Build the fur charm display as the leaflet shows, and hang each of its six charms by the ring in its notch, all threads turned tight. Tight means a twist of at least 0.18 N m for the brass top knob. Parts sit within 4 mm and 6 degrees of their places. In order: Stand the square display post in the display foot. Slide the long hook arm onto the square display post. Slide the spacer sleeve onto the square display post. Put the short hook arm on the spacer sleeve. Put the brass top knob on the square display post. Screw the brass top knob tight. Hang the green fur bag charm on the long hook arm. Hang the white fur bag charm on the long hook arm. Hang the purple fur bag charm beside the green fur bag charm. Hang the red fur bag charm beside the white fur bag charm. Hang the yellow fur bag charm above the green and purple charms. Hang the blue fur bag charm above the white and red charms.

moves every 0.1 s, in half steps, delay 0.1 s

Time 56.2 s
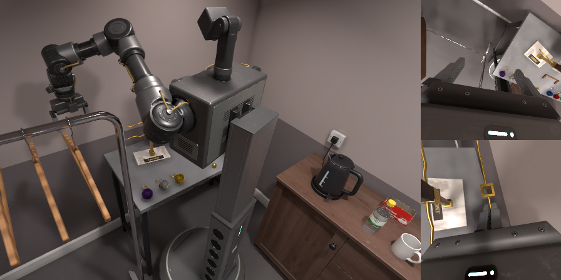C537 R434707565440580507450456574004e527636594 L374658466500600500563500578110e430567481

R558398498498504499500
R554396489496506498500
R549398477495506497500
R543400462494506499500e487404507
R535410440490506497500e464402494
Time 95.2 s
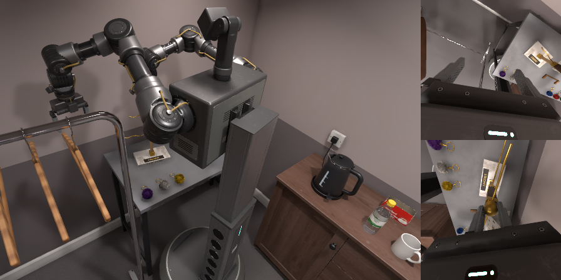C537 R438677536500600500433500575028e486585567 L374658466500600500563500578110e430567481

R503500499500622500500
R502500501501622498500e499508502
R500500500500622500500e501506503
R500500500500596500500e499496497
R500500500500552500500
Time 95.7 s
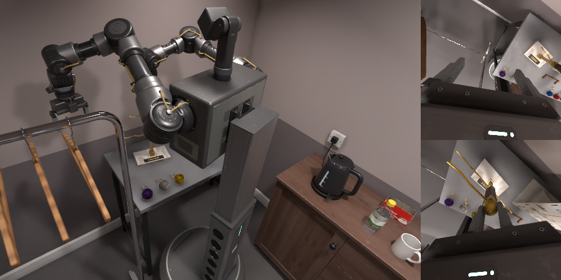C537 R438677536500600500520500598027e486586567 L374658466500600500563500578110e430567481

hold
hold
hold
R500500500500500500510
hold
hold
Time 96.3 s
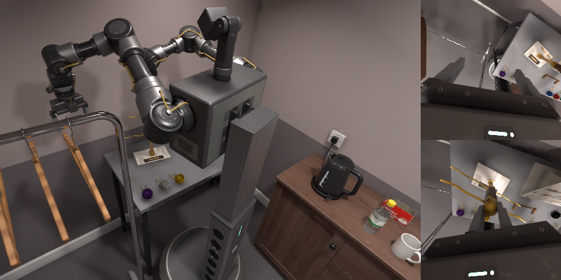C537 R438677536501600500541500591027e486586567 L374658466500600500563500578110e430567481

hold
R500498500500476500500
R500498500500432500500
R500500500500396500500e500476491
R501500498500382500500
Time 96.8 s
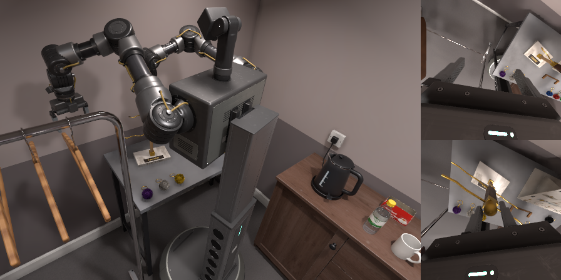C537 R438677536501600500523500597037e486585567 L374658466500600500563500578110e430567481

R501500498500380500500
R501500498500380500500e501470487
R500500500498380499500
R500498500498380499500
R500498500499382502500
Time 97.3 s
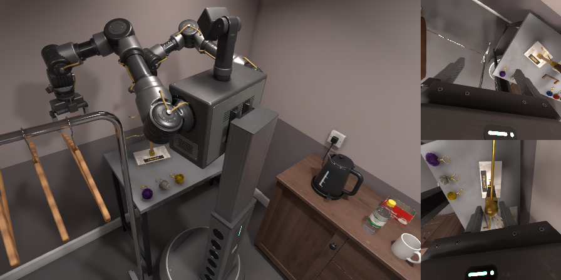C537 R438677536501600500429500570037e486578563 L374658466500600500563500578110e430567481

R500498500499380502500e500472484
R500500500500380500500
R500500500500380500500
R501500498500380500500e500488491
R502498501499380502500
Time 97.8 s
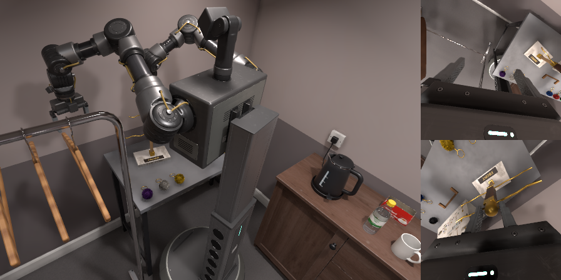C537 R438677536501600500403501476037e485572559 L374658466500600500563500578110e430567481

R500500500500406500500e501496498
R499498502500448500500
R500500500
hold
R500500500500500500463
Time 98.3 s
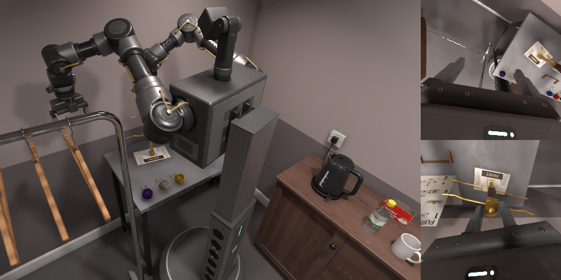C537 R438677536501600500437500422037e485571558 L374658466500600500563500578110e430567481

hold
hold
hold
hold
hold
R503500499500526500500
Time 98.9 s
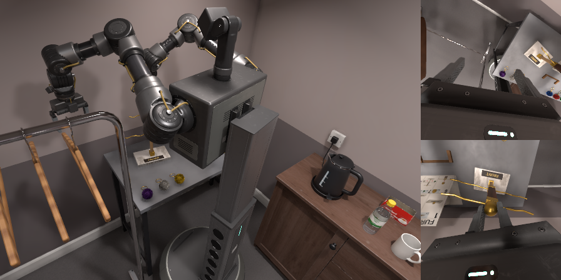C537 R438677536500600500437500422027e485571558 L374658466500600500563500578110e430567481

R503500499500570500500
R500500500500606500500
R499500502500620500500e500524516
R502500501500620500500
R502500501501620498500
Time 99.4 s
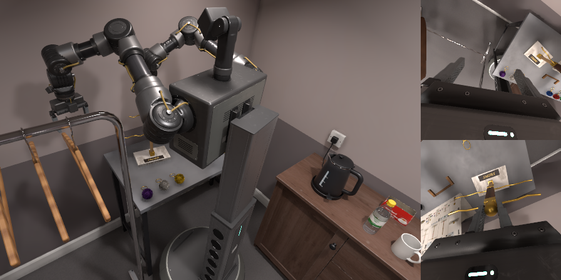C537 R438677536500600499404500471028e486575562 L374658466500600500563500578110e430567481

R500500500501622498500
R498500499500624500500e500524512
R500500500500622500500
R503502499500622500500
R503502499501620498500
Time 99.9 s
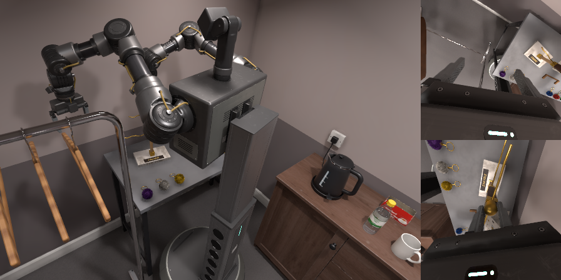C537 R438677536500600500426500567027e486581565 L374658466500600500563500578110e430567481

R501502498501622498500e499520506
R500500500500622500500e498504499
R500500500500620500500
R500500500500596500500e502508505
R500500500500554500500
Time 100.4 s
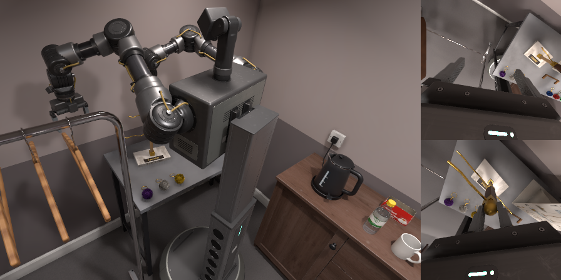C537 R438677536501600500528500596028e486586567 L374658466500600500563500578110e430567481

R499500502500518500500
hold
R500500500
R500500500500500500510
R500500500500500500506
hold
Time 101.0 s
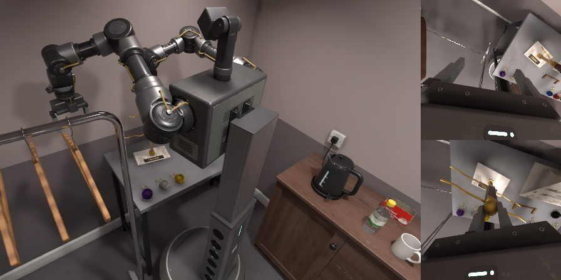C537 R438677536501600500541500591027e486586567 L374658466500600500563500578110e430567481

hold
hold
hold
R501500498500500500467
hold
hold
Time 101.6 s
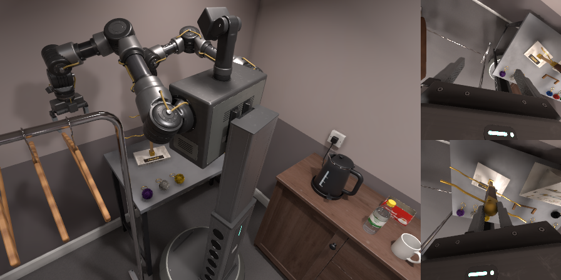C537 R438677536501600500541500591027e486586567 L374658466500600500563500578110e430567481

hold
R500500500500496500500
R500500500500490500500
R500500500500488500500
R500500500500492500500
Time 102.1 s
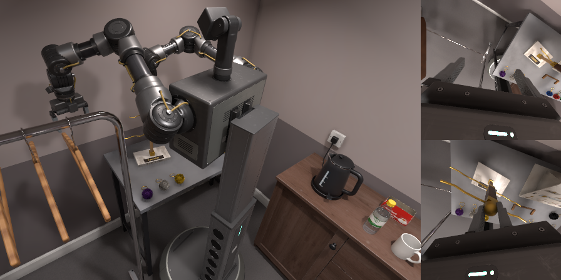C537 R438677536501600500536500593027e486586567 L374658466500600500563500578110e430567481

hold
hold
R502500501500500500511
hold
hold
R500500500
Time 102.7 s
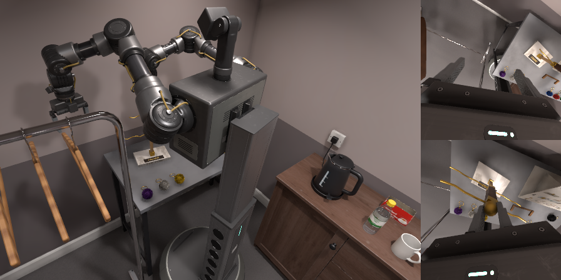C537 R438677536501600500535500594038e486586567 L374658466500600500563500578110e430567481

R500496500
R500482500
R502462501500500500508
R511440504497498501500
R528430511492498502500
